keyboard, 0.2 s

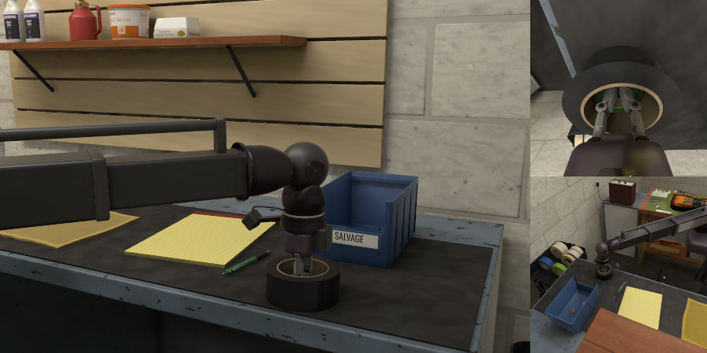R 57 345 783, 0 100 0, 45 0 90, 11. Camera 359, 0 21 98, 100 0 0

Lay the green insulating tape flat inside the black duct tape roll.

> x7
